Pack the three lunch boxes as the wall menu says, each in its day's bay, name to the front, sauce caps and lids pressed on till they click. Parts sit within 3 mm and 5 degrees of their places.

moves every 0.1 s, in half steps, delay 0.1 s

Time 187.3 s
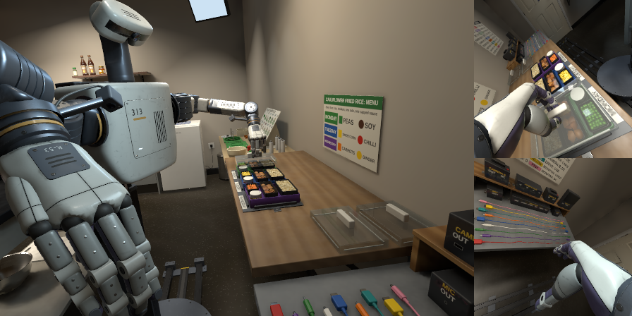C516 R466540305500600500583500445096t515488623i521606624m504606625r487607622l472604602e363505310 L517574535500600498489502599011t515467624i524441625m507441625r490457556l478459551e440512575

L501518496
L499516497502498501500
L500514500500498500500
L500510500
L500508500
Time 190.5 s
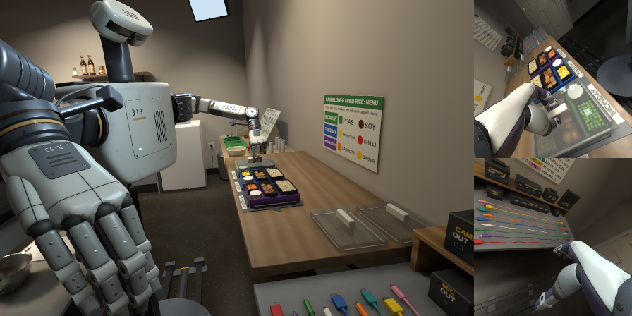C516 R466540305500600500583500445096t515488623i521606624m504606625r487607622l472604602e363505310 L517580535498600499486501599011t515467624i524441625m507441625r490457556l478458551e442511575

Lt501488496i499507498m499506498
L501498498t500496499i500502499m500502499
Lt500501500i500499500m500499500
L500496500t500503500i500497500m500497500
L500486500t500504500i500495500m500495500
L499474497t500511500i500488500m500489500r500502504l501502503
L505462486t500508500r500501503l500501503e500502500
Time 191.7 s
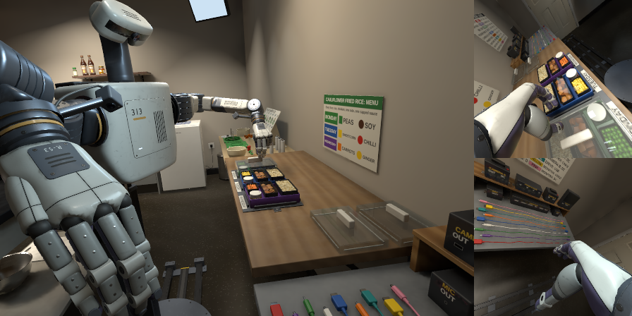C516 R466540305500600500583500445096t515488623i521606624m504606625r487607622l472604602e363505310 L523570520499600499480500598035t515478625i523428626m507429625r490459562l478460556e447511575

L542500400500464500500r500500502e558494497
L541500399500460500500r500500502l501500502
L541500399501458498500
L542500400499458497500
L543500399499458497500r500501501
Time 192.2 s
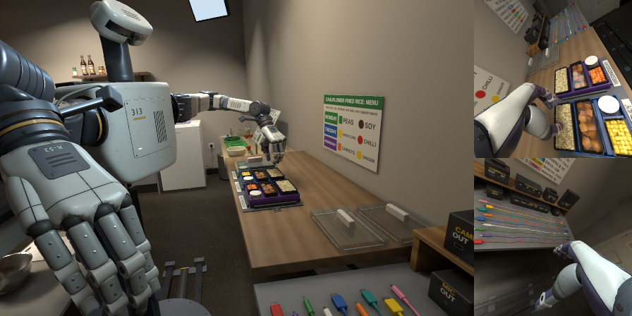C516 R466540305500600500583500445096t515488623i521606624m504606625r487607622l472604602e363505310 L535570490498600500445499583035t515478625i523428626m507429625r490459565l479461559e469510571

L543500399498458499500
L542500400501458498500
L542500400501456498500
L542500400501456498500
L542500400501458498500e612512408
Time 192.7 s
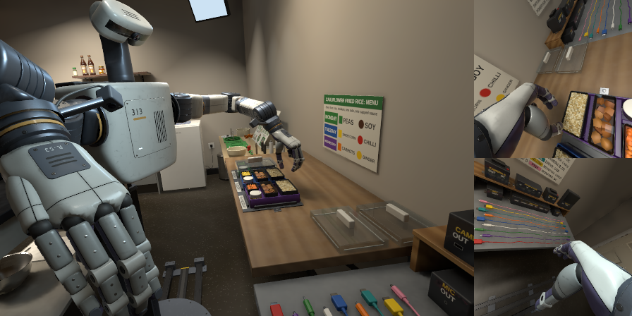C516 R466540305500600500583500445096t515488623i521606624m504606625r487607622l472604602e363505310 L546570464499600500417499556035t515478625i523428626m507429625r490460566l479460559e498514556

L543500399500458500500e605506400
L543498399500458500500
L542500400501458498500
L541500399501458498500
L539502401501458498500
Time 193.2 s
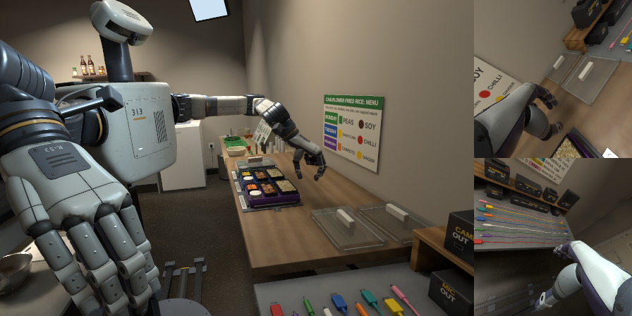C516 R466540305500600500583500445096t515488623i521606624m504606625r487607622l472604602e363505310 L556570439499600500403499525035t515478625i523428626m507429625r490460566l479460559e519516532

L541502402500460500500e547506365
L542506400500464500500e535500369
L541512402501470498500
L536528409501478498500
L532540422500486500500
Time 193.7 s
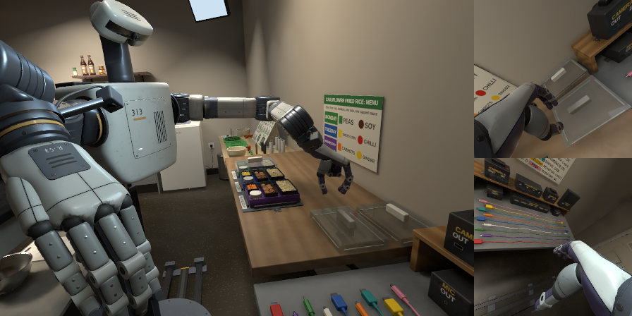C516 R466540305500600500583500445096t515488623i521606624m504606625r487607622l472604602e363505310 L566572413499600500400499492035t515478625i523428626m507429625r490460566l479460559e530518497

L521544452
L510538478
L503524495
hold
hold
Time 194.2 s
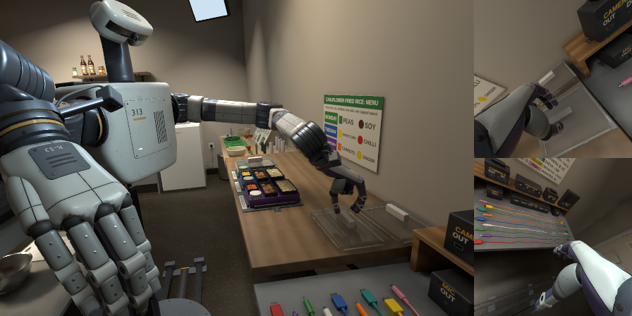C516 R466540305500600500583500445096t515488623i521606624m504606625r487607622l472604602e363505310 L570580403499600500401499488035t515478625i523428626m507429625r490460566l479461559e529523483

hold
L500512500t500498500i500501500
L499524502501500498500t500493499i500503499m500503499r500500499
L497530501t500499500i500501500m500501500r500499500
L498528499t501493498i500504499m500503499r500500499l500500499
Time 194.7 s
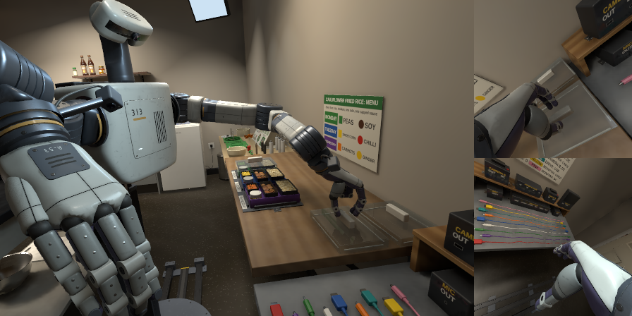C516 R466540305500600500583500445096t515488623i521606624m504606625r487607622l472604602e363505310 L570584404500600500401500488029t515475624i523430625m507430625r490460566l479461559e529525483

L500522500t500501500i500499500m500499500r500500501l500501500
L500514500t500495499i500502500m500502500r500500499
L500506500t500492498i500503499m500504499r500500497l500500498
Lt501490498i500505499m500505499l501500497
Lt500505501i500499500m500499500r500500501l500500501
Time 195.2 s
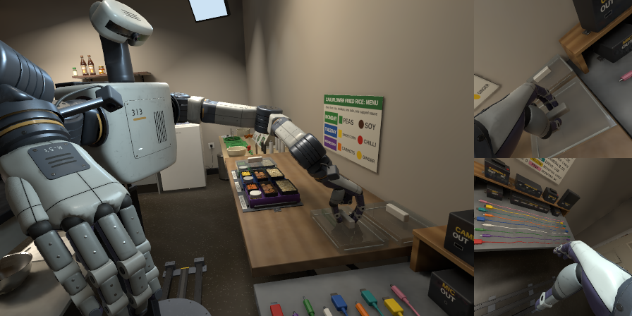C516 R466540305500600500583500445096t515488623i521606624m504606625r487607622l472604602e363505310 L570588403500600500401500488020t515468623i523433624m507433624r490460564l478461558e528527482

Lt500509502i500497501m500497501r500500502l500500502
Ll500500502
Lt500498501i500503501m500503501r500500501
hold
Li500505500m500505500
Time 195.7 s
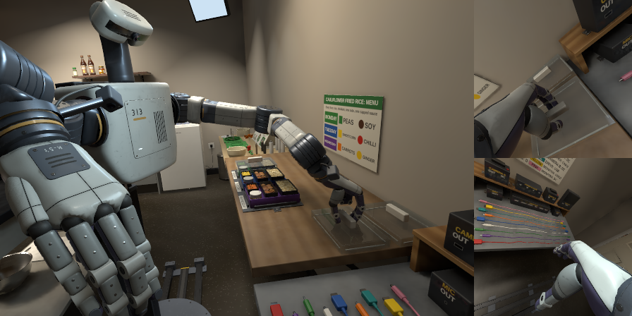C516 R466540305500600500583500445096t515488623i521606624m504606625r487607622l472604602e363505310 L570588403500600500401500488025t515473625i523433626m507433625r490460566l479461559e528527482

Lt500495500i500506500m500505500
Lt500495500i500506500m500505500
Lt500495500i500501500m499500500
Lm500498500
Lt500494498i500505499m500504499
Lt501489495i499509497m500508497r500500497l501500498
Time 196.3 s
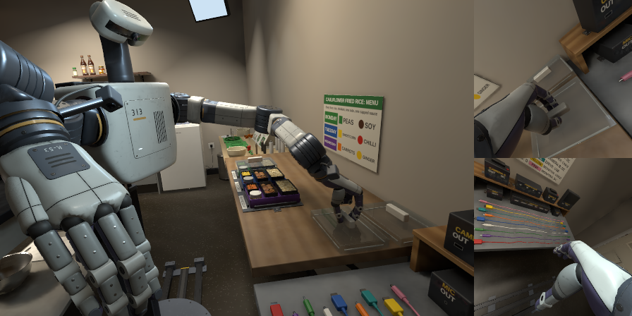C516 R466540305500600500583500445096t515488623i521606624m504606625r487607622l472604602e363505310 L570587403500600500401500488015t515467625i524437626m506437626r490460566l479461559e528527482

Lt501484493i499511496m499510496
L500498500t501483494i498509497r500500497l501500497
L500484500m500506498r500500497l501500497e502484504
L498466503r500500497
L491446520498506499500r500500497l500500498
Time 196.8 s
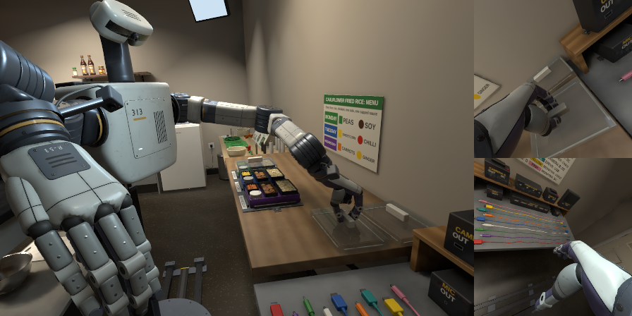C516 R466540305500600500583500445096t515488623i521606624m504606625r487607622l472604602e363505310 L570586404500600500401500489011t515466624i523440625m506439625r490460562l479461556e529525483

L479436541500514500500i499509497m499507497r500500497l500500498
L465442568500528500500
L454458587500540500500t502484495r500499497l500499498e490472627
L449474598500550500500e476476644
L445486601500556500500e459486651
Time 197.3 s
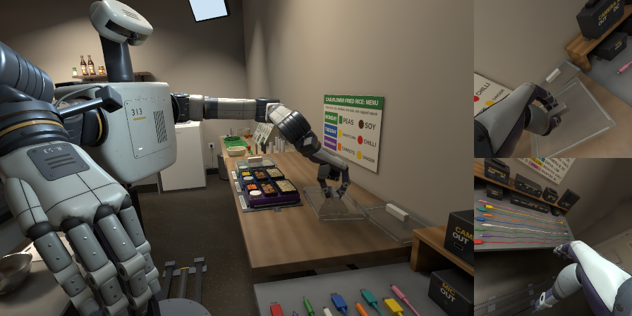C516 R466540305501600500583500445096t515488623i521606624m504606625r487607622l472604602e363505310 L563573417501600500400501507011t515465624i524440625m506439625r490460558l479461553e529519502

L445494601500558500500r499499499l500499499e444486648
L446496603499560502500
L446498603499560502500
L446498603500560500500r500498499l500499499
L444500602502560501500
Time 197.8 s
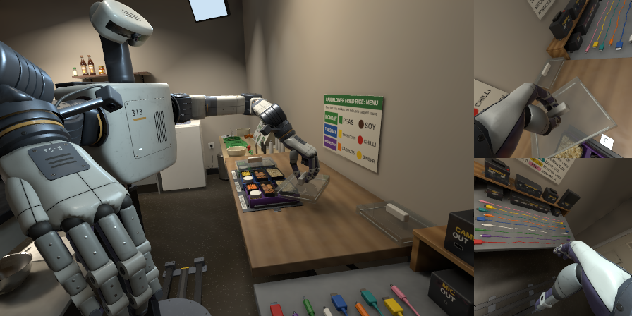C516 R466540305501600500583500445096t515488623i521606624m504606625r487607622l472604602e363505310 L549571444501600499417501556011t515465624i524440626m506439625r490459557l478459552e514515540

L447498602501558503500
L447498602499558502500
L446498603497558501500
L448498603497556501500
L449500601500552500500
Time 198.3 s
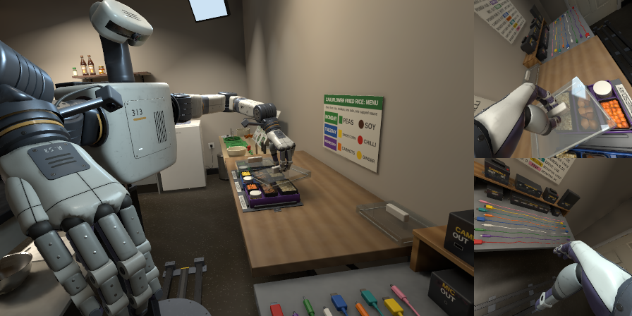C516 R466540305501600500583500445096t515488623i521606624m504606625r487607622l472604602e363505310 L535570471501600499457501590011t515465624i524440626m506439625r490457556l478458551e486512565

L449502598500542500500
L453506589499528502500
L464514570499514502500
L477518547e457502509
L491512523
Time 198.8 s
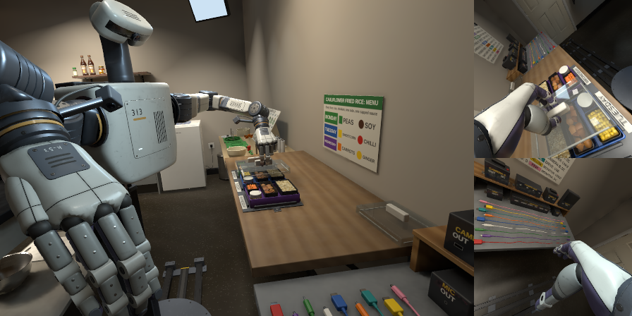C516 R466540305501600500583500445096t515488623i521606624m504606625r487607622l472604602e363505310 L523571495501600498488502599011t515465624i524440625m506439625r490457556l478458551e463509573

L499504509
hold
L498500499502500501500
hold
L500500500
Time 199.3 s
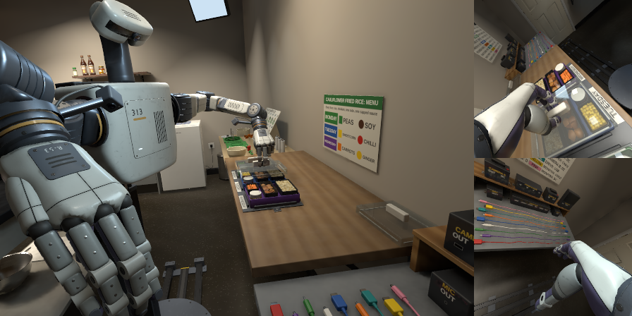C516 R466540305500600500583500445096t515488623i521606624m504606625r487607622l472604602e363505310 L521573498501600498488502599011t515465624i524440625m506439625r490457556l478458551e460510574

hold
hold
L501510498
L503518499501502503500
L503522499
L503520499502500501500
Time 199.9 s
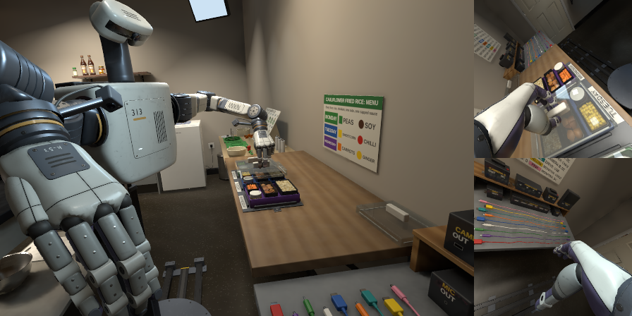C516 R466540305500600500583500445096t515488623i521606624m504606625r487607622l472604602e363505310 L522575498500600499489501599011t515465624i524440625m506439625r490457556l478458551e461510573

L500516500
L500510500
L500508500
L500506500
hold
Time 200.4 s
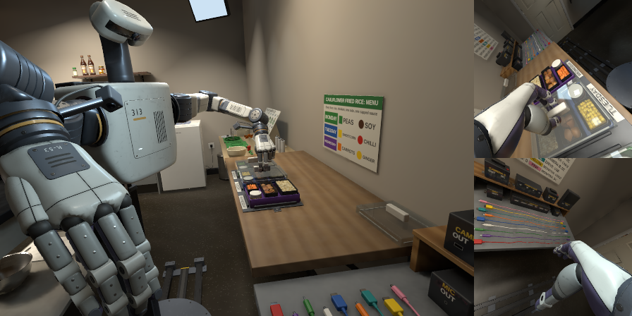C516 R466540305500600500583500445096t515488623i521606624m504606625r487607622l472604602e363505310 L522579497499600499489501599011t515465624i524440626m506439625r490457556l478458551e463510573

hold
hold
L500508500
L500516500
L500524500
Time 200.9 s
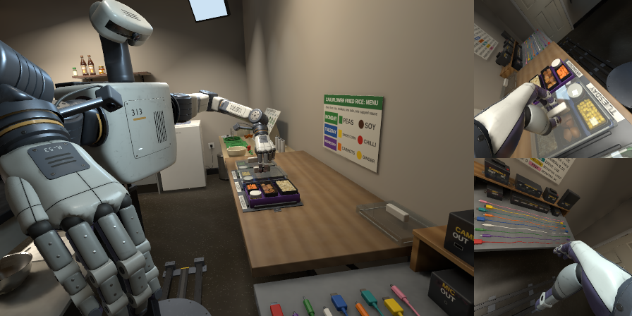C516 R466540305501600500583500445096t515488623i521606624m504606625r487607622l472604602e363505310 L522580497499600499489501599011t515465624i524440625m506439625r490457556l478458551e463510573

L500532500
hold
hold
L502518501
L502506501
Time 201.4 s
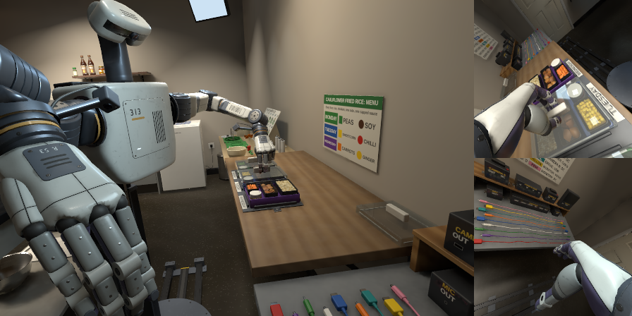C516 R465540305501600500583499445096t515488623i521606624m504606625r487607622l472604602e363505310 L522580497500600500489500599011t515466624i524440625m506440625r490457556l478458551e464510573

L502494501
L500486500
L500484500
L498488499
hold
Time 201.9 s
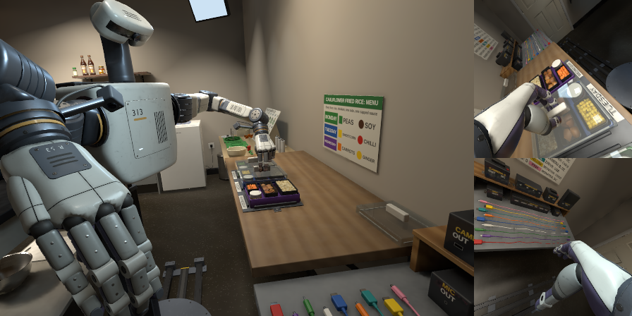C516 R466540305500600500583500445096t515488623i521606624m504606625r487607622l472604602e363505310 L522578498499600499489500599011t515466624i524440625m506439625r490457556l478458551e463510573

hold
hold
hold
hold
hold
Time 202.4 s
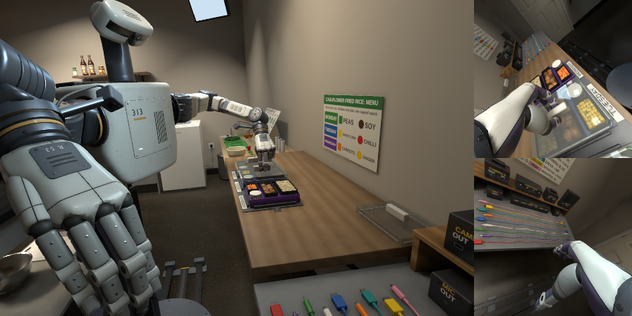C516 R466540305500600500583500445096t515488623i521606624m504606625r487607622l472604602e363505310 L522578497499600499489501599011t515466624i524440625m506439625r490457556l478458551e463510573

L500500500
L500506500
L500508500t501484494m500508496
L500506500
hold
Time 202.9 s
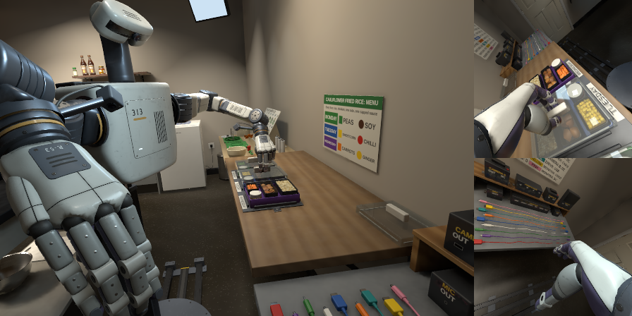C516 R466540305500600500583500445096t515488623i521606624m504606625r487607622l472604602e363505310 L522580498499600499489501599011t515466624i524440625m506440625r490457556l478458551e463510573

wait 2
Lt501488496i499507498m500506498
Lt500496499i500502499m500502499
L498498499t500501500i500499500m500499500
L498496499t500503500i500497500m500497500
L500486500t500505500i500495500m500495500
L501472498t500511500i500490500m500489500r500502504l500501504
L511462488t500509500m500492500r500501504l500501503
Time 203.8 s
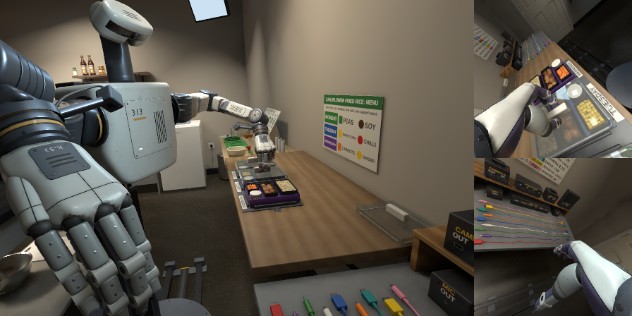C516 R466540305500600500583500445096t515488623i521606624m504606625r487607622l472604602e363505310 L522578497499600499489501599020t515470624i524436625m506436625r490457556l478458551e463509573

L525458474500496500500r500502507l501502506
L551470450500490500500l500500503
L571486430500482500500r500500504l500500503
L578494418500470500500r500500502l500500502
L578498418500458500500r500500502
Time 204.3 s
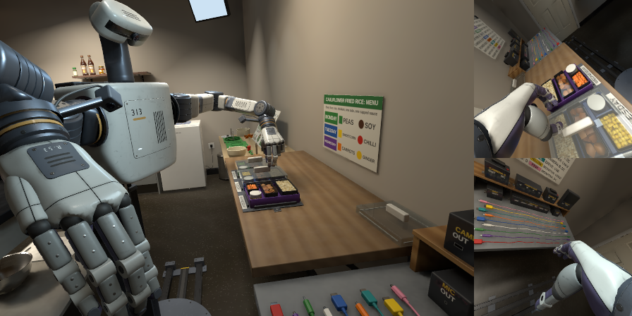C516 R466540305500600500583500445096t515488623i521606624m504606625r487607622l472604602e363505310 L531570487499600499482501598034t515478624i524428626m506429625r490459563l478460557e474511570

L578498418500452500500
L578500418501450498500r500500502l501500501e590504448
Re500500500 L580500416499448497500e588500439
L578500418499448497500e587500431
L578500418501448498500l500501501e585504423
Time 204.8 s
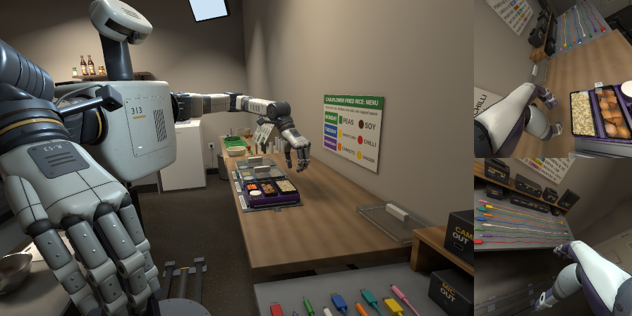C516 R466540305500600500583500445096t515488623i521606624m504606625r487607622l472604602e363504310 L552570465499600499443500582035t515478624i524428626m506429625r490459566l479460559e498512556

L578500418501448498500e584504410
L581500418501448498500e578502405
L581500418501448498500
L581500418501448498500
L578502418501448498500
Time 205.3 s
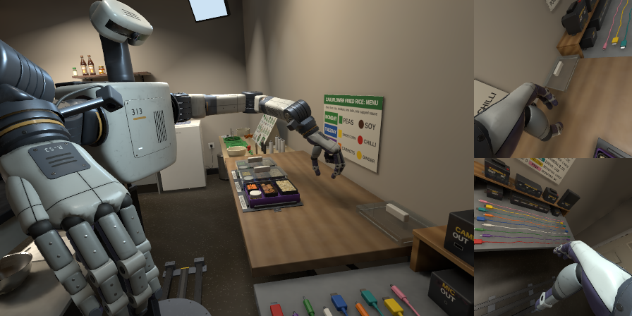C516 R466540305500600500583500445096t515488623i521606624m504606625r487607622l472604602e363505310 L573570443499600499412499548035t515478624i524428626m506429625r490459566l479461560e519513532

L578502418501446498500
L580502419501448498500e537498362
L580508419501452498500
L579512421501458498500
L569524428501470498500
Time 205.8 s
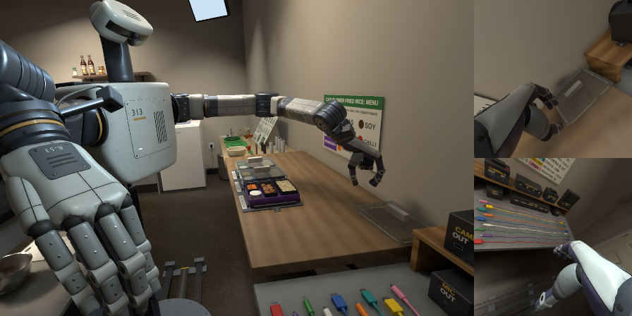C516 R466540305500600500583500445096t515488623i521606624m504606625r487607622l472604602e363506310 L593570421499600499400499503035t515478624i524428626m506429625r490459566l479461560e530515496

L561534440501480498500
L543542459501488498500
L525542478
L511530495
L504512501
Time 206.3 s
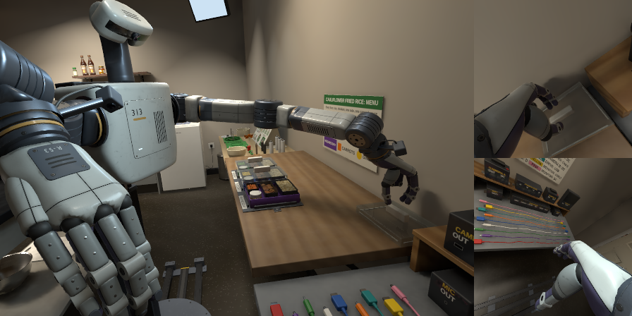C516 R466540305500600500583500445096t515488623i521606624m504606625r487607622l472604602e363506310 L606579407499600499401499486035t515478624i524428626m506429625r490459566l479461560e526521466

L501504503501498498500
hold
hold
L502512501t500498500i500503500m500502500
L503522502t500497500m500501500r500500499
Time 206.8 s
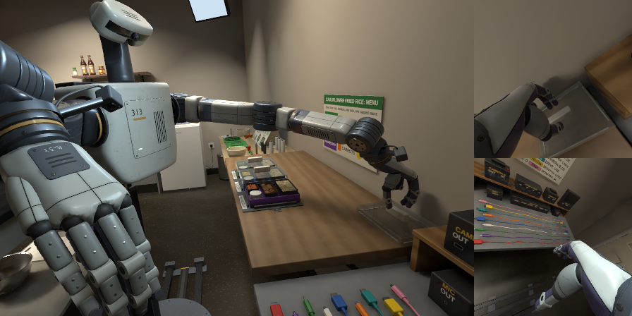C516 R466540305500600500583500445096t515488623i521606624m504606625r487607622l472604602e363506310 L607581407500600500401500486035t515478624i524428626m506429625r490459566l479461560e526522465

L503528502t501491499i499505499m500504499r500500498l500499498
L503526499t500498500i500502500m500501500r500501500l501500500
L500520500t500493498i499504499m500504499r500500498l501500499
L500512500t499503501i500499501m500500501r500500501l500500501
L502506501i500498500
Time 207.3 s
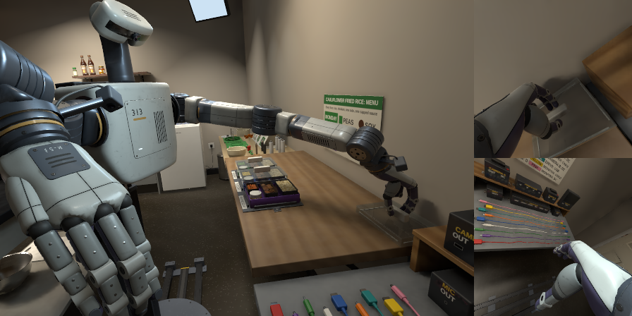C516 R466540305500600500583500445096t515488623i521606624m504606625r487607622l472604602e363506310 L607587407499600500401499486025t516472624i524433625m506432625r490460565l479461559e525525463

Lm500498501l500500501
L500500500
hold
Lt500494500i500504500m500505500
hold
Lt500493500i500504500m500505500
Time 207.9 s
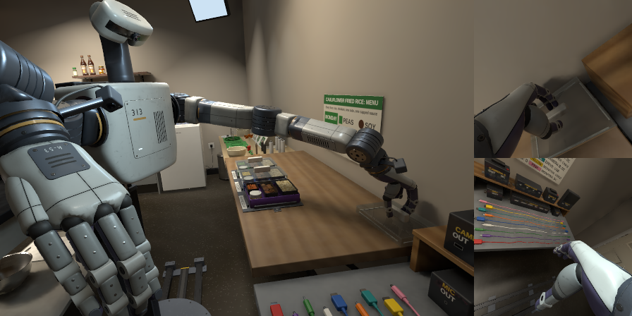C516 R466540305500600500583500445096t515488623i521606624m504606625r487607622l472604602e363506310 L607587407500600500401500486028t515474625i524432625m506432625r490460566l479461560e525526463

Lt500494500i500505500m500505500
Lt500495500m500505500
Lt500499499i500505500m500506500
Li500505500m500501499
Lt500497499i500501500m500502499
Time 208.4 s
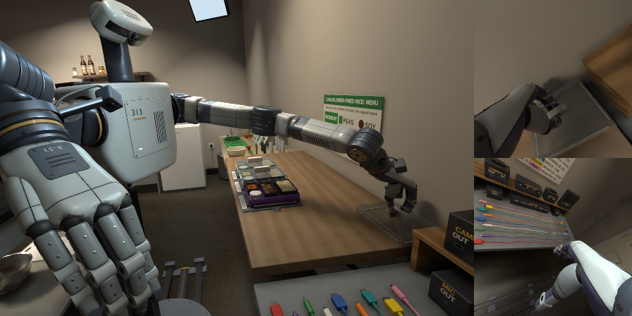C516 R466540305500600500583500445096t515488623i521606624m504606625r487607622l472604602e363506310 L607587407500600500401500486014t515467625i524438625m507439626r490460566l479461560e525525463

Lt501488497i500501499m500503498r500500499l500500499
Lt502482495i499503498m499506498r500500497l500500497
L500498500t502480493i499507497m499509496l501500497
L500488500t502482494i498508497r500500497
L499472502500502500500r500500497l501499497
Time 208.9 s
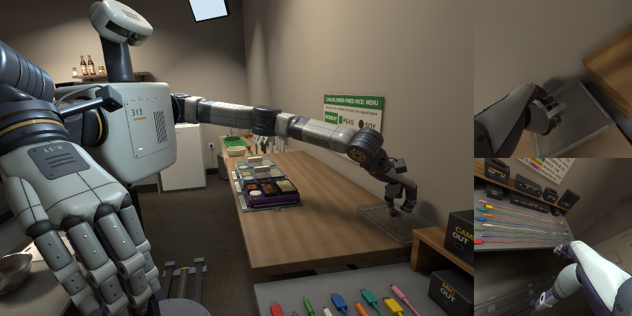C516 R466540305500600500583500445096t515488623i521606624m504606625r487607622l472604602e363506310 L607587407500600500401500486011t515465624i524439625m506439626r490460564l479461557e525526463

L487452508500506500500e517468546
L473440518500510500500r500500497e521460578
L453442533500522500500t501483494r500500497l500500498e524462609
L436456543500534500500
L423470551500546500500r500499497l500500498
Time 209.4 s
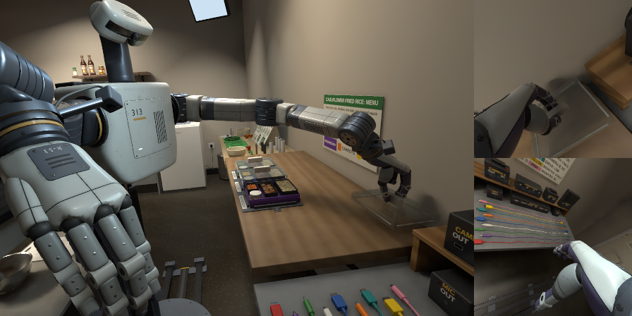C516 R466540305500600500583500445096t515488623i521606624m504606625r487607622l472604602e363506310 L602576410500600500400500494011t515465624i523439625m506440625r490460560l479460554e529518478

L414480555499554502500
L409488558499560502500e479492639
L406494559499560502500r499499499l500499499e470492628
L406496559500562500500e464490616
L407496557499562502500
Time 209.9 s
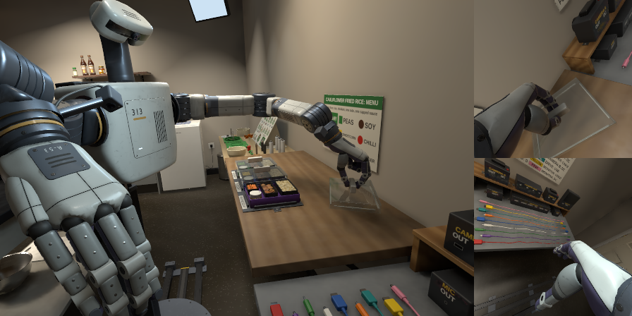C516 R466540305501600500583500445096t515488623i521606624m504606625r487607622l472604602e363505310 L577571427501600500411501546011t515465624i523439625m506440625r490458557l479459552e525515519

L407498560499562502500r500499499l500499499
L407498560499560502500
L407498560499560502500
L410498557499560502500
L409498558500560500500
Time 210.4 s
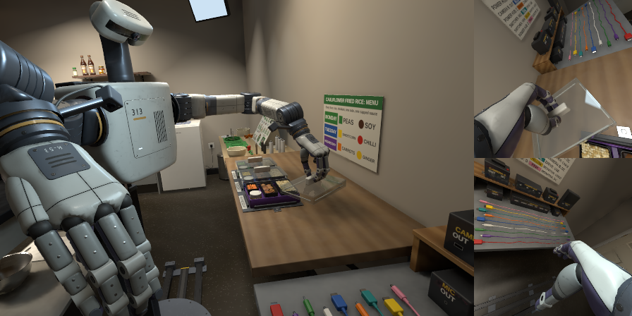C516 R466540305501600500583500445096t515488623i521606624m504606625r487607622l472604602e363505310 L556570441501600499444502583011t515465624i523439625m506440625r490458556l478458551e514514540

L409500558500556500500
L411502558499546502500
L416506554499532502500
L433510541499518502500
L455516527501508503500
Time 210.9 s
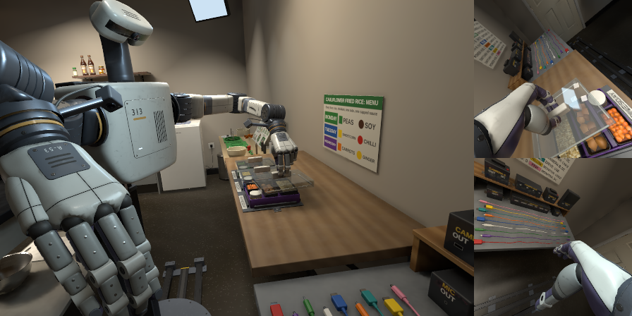C516 R466540305501600500583500445096t515488623i521606624m504606625r487607622l472604602e363505310 L533570457501600498484502599011t515465624i523439625m506440625r490458556l478458551e498514556

L478514514
L491508506
Lt500483494r500499500
hold
hold
